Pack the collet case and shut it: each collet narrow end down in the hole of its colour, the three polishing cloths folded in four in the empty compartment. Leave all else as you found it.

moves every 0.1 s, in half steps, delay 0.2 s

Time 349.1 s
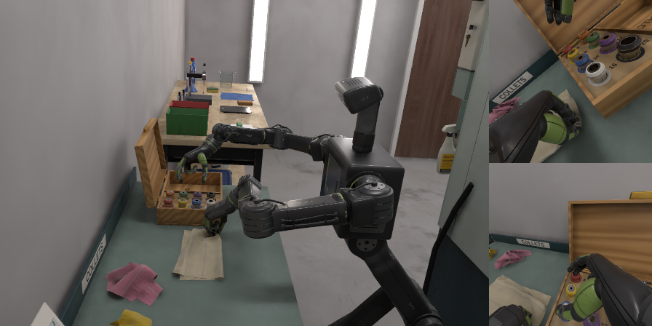C520 R462655623504577437400500494066t515506624i524587625m506587625r490540566l479539560e546633699 L486692597498600505600502499000t515464625i524449626m506449625r490459566l479461559e519635518

Lt505465483r500500497
Li493515493r500500497l501500498
Lr500500497l500500498
Ll500500498
Lr500499497l500500498
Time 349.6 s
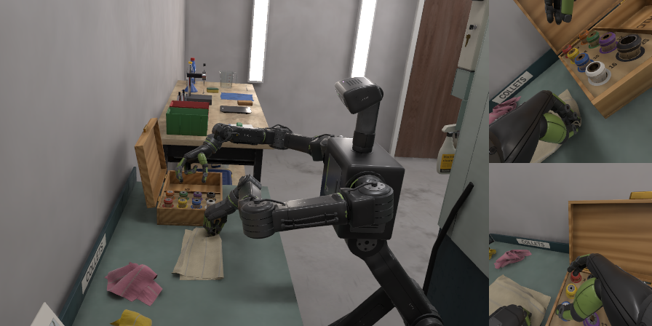C520 R462655623504577437400500494066t515506624i524587625m506587625r490540566l479539560e546633699 L487692597498600505600502499000t515462625i526451625m506449625r490460561l479461555e519635518

R502498496 L501496498i494517492l500499498
R503498495497500501500 L501490498r500499498
R503500490 L498476495r500499498l500499499
R504502488497500501500 L497462494i494516493l500499499
R505504487496500500500 L495454488503500499500r499499499
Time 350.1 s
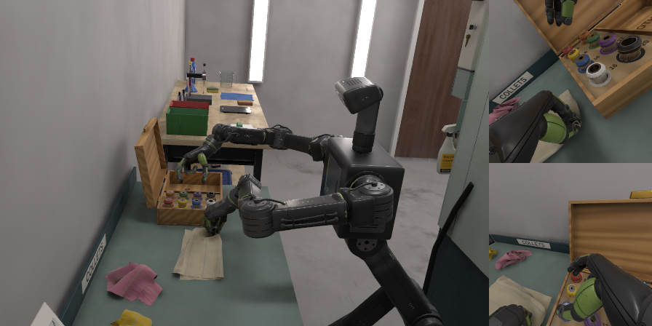C520 R462655622504576436400500494066t515506624i524587625m506587625r490540566l479539560e546633699 L486690597498600505600502499000t515462625i525451625m506449625r490459557l479460552e519634517

R506504485 L492452482507500499500r499499499l500499499
R506504485496500500500 L489454478512500499500i495517492
R506506485496500500500 L490454476512500499500r500499499
R505506487496500500500 L488456475512500499500
R505504487496500500500 L488456475512500499500t505465483
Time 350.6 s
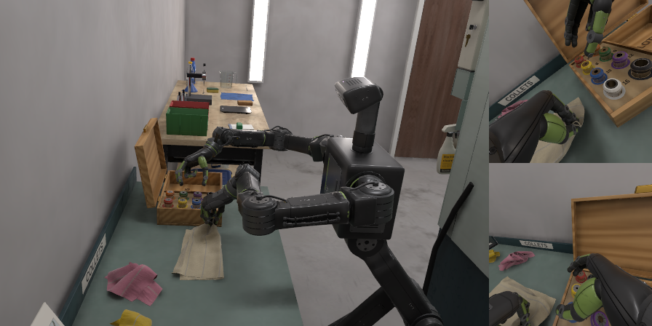C520 R463657619504574433400500494066t515506624i524587625m506587625r490540566l479539560e546635699 L483678593499599512600501500000t515462625i525451625m506449625r490457556l478458551e519628510

R505504487 L487458473512500499500i493515493
R504504484496500500500 L488458471512500499500
R504506484496500500500 L488460468513498500500
R506506485496500500500 L489464467515496501500
R506504485496500500500 L488464464518496501500
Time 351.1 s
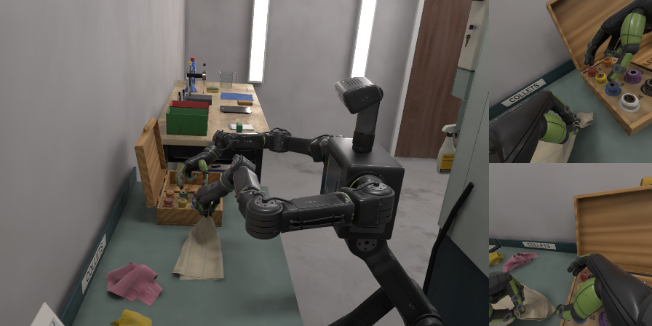C520 R463659615504571430400500494066t515506624i524587625m506587625r490540566l479539560e546636698 L479667586500597523600500500000t515462625i526452625m506449625r490457556l478458551e522625499

R506504485 L489466462518496501500
R506504485496500500500 L489468462516494500500
R505504487496500500500 L487468461516494500500
R504504488 L489474469513496500500
R502502492498500499500 L494480478509498500500
